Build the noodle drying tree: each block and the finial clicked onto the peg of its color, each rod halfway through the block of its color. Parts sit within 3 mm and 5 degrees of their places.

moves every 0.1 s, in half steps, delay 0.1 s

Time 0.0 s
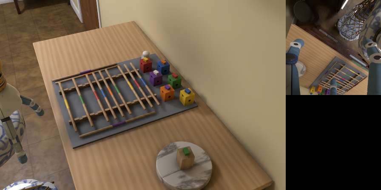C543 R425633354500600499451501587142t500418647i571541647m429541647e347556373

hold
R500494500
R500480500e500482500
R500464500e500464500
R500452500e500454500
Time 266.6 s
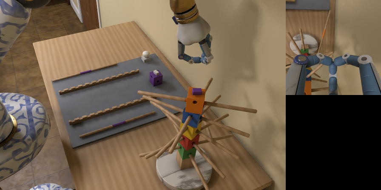C543 R547622412540591497591459488002t500489631i509505630m495502631e441562401

Rt500503501i498499502
Rt500505501i496498501
Rt500505500i496498500
Rt500497504i503502505m495503505
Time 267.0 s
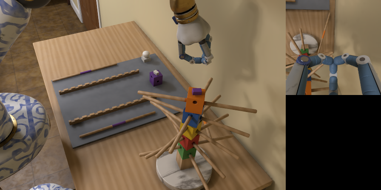C543 R547622412540591497591459488000t500492634i508505634m495503634e441562401

Rt500473515i521512514m480511512
Rt500444516i547527516m458523517
Rt500441510i553530510m445531510
Rt500456500i543525500m453527501
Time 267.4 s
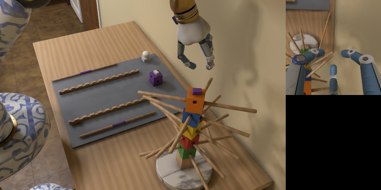C543 R547622412540591497591459488065t500455651i536521650m469518650e441562401

Rt500475496i526515495m471517495
Rt500486497m486508496
Rt500493498
hold
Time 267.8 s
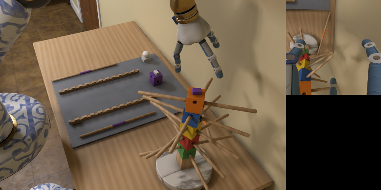C543 R547622412540591497591459488142t500421648i569540647m431539648e441562401

R498498499t500504499i499499499m501499499
R487486496496500499500t500511500i493496500m507496500
R467472493494498500500t500512500i490494500m510494500
R435460488487498501500t500510500i490494500m510495500
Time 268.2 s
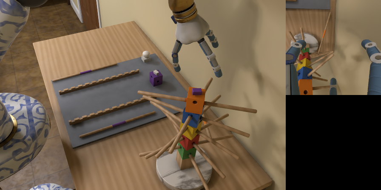C543 R546622411541591496591459488140t500423647i568539647m432539647e440561401

R410460481483500502500t500507499i491495499m509495499
R406484480479500500500t500505499i491495499m509495499
R420522480477500502500t500504500i490494500m509495500
R460568487474500503500t500505500i489494500m510494500
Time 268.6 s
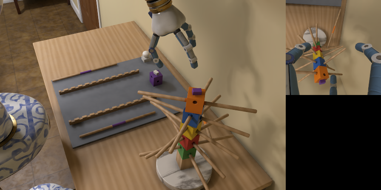C543 R530615408541590486590458494113t500435646i556532646m444532647e424551401

R498602493472500505500t500507500i489494500m511494500
R529620500470500504500t500508500i489494500m510494500e554550567
R547620503470500504500t500508500i489494500m510494500
R560614508472500503500t500508500i490494500m510494500
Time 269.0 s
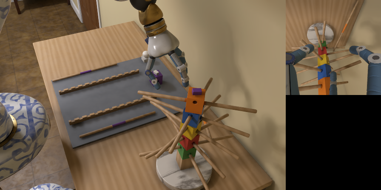C543 R528637406539586467592460503087t500443647i542524646m457525647e426554408

R568610509477500502500t500508500i490494500m510494500
R573608508484500500500t500508500i490494500m510494500
R576606509t500511500i490494500m510494500
R574594510498498499500t500512500i490494500m511494500
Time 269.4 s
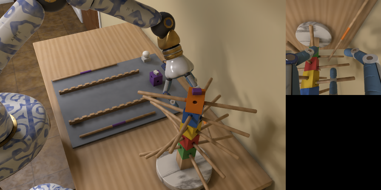C543 R542659407537581454592463509063t500453647i530518647m468518647e443574421

R566578508t500512500i490494500m511494500
R552554506t500512500i490494500m511494500
R538534506t500512500i496497500m505497500
R522516504t500512500i496498500m504497500
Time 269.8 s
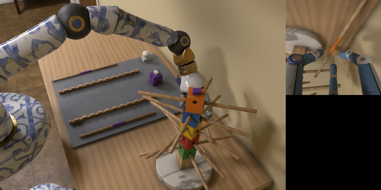C543 R553673408537581454593464509038t500466647i521512647m479512647e456595421

Rt500509500i499500500m501499500
Rt500502499i493496498m507496498
Rt500501500i499499500m501500500
R500500500t500501500i499499500m501500500
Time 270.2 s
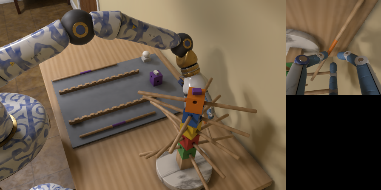C543 R556675409537581454592463510023t500477646i515509646m485509646e458599420

Rt500505499i497498498m503498498
Rt500504500i501501500m499501500
Rt500502499i498499499m502498499
Rt500500501i503502501m497501501
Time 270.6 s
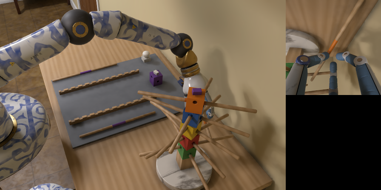C543 R556676409537581454592463510019t500481646i514508645m485508646e457599420

Ri502501501m498501501
Rt500500501
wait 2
R500518500
R502534499501502498500
R502538499
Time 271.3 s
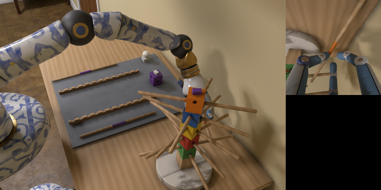C543 R556678409537581454592463510022t500481647i516509646m484509646e458599420

R501528498
R500516500
hold
hold
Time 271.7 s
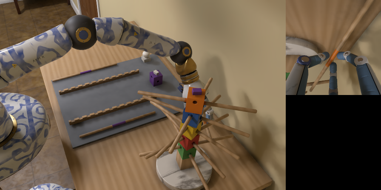C543 R557683409538580454592462509022t500481647i516509646m484509646e459603421

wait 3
Rt500503501i497499500m503499500
hold
Rt500503500
Rt500505499i499499500
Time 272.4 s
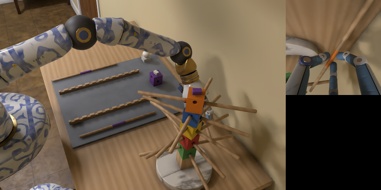C543 R557683409538580454592462509017t500483648i514509646m486509647e459603421

Rt500505499m501499500
Rt500505499
Rt500505499i499498500m501498500
Rt500506498m501497499
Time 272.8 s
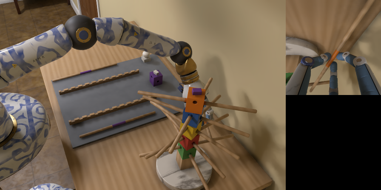C543 R557683409538580454592462509015t500486648i514509647m486509647e459603421

Rt500507498i499496500m502495499
Rt500508497i498495500m502494499
Ri499494499
Rt500509495i498494498m502494498
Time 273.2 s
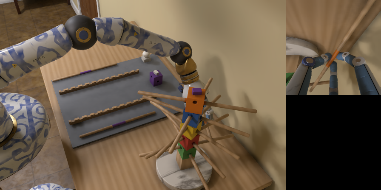C543 R557683409538581454592462509014t500487648i513509648m486509647e459603421

Rt500502498i501500499m500499499
R496492505502500501500i501500500
R492486514504500499500t500501499
R487484525506500500500m500499500
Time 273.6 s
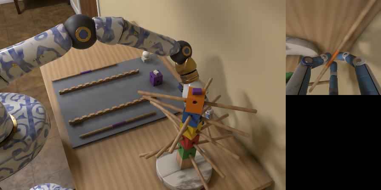C543 R556682409538581455592462508015t500486647i514509647m486509647e459603421

R485486533506500500500i500499500
R481486540508500500500
R476484543509500498500
R477480539509500498500
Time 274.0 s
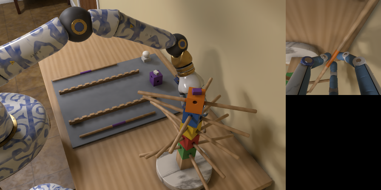C543 R553679417538583459592461507016t500486647i514509648m486509647e456598423

R479480531508500500500
R483474524506500500500
R484460519506502500500
R481432516511504499500
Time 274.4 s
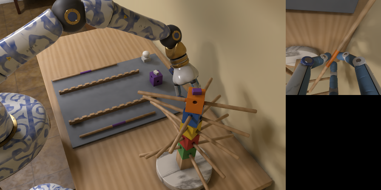C543 R549674423539585464591460504016t500486647i514509648m486509647e452592425

R480406513515506498500
R479388507521508498500
R485382502523508498500
R488380497525508499500
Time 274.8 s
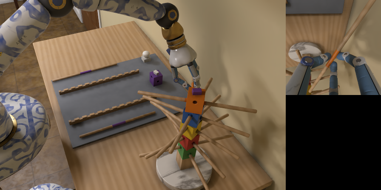C543 R545658426539587471591458497016t500486647i514509648m486509647e446578421

R491380493525510499500
R496386491523508498500
R503396488519506499500
R513420489513506499500
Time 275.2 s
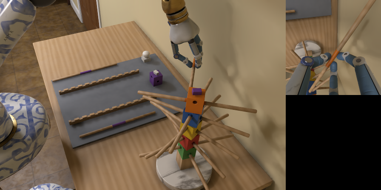C543 R543630425540591486589458483016t500486647i514509648m486509647e441567412

R520446489508504500500
R516474486
R507490481502500501500
R501498488
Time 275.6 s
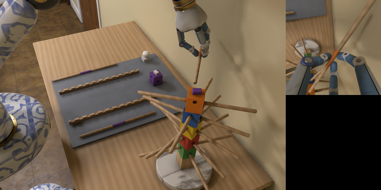C543 R546621422539591490589459478016t500486647i514509648m486509647e443567408

hold
hold
hold
R496496486
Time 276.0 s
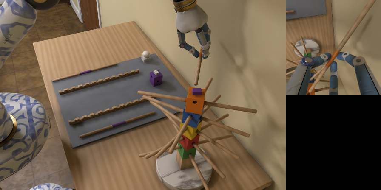C543 R546621421539591490589459479016t500486647i514509648m486509647e443567407

R492494475502498499500
R493494471
R496496476
R500502485
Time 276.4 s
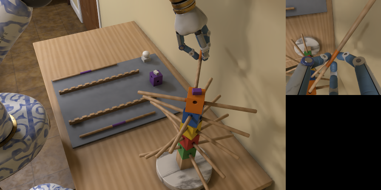C543 R545620417540591491589459479016t500486647i514509648m486509647e441564405

R501504488
R499502487500498500500
R497500489
R498498493
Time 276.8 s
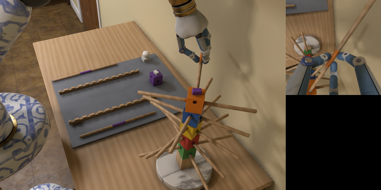C543 R545620414540591492589459480016t500486647i514509648m486509647e440563404

hold
hold
R498500493
R495500486
R494498478502500501500
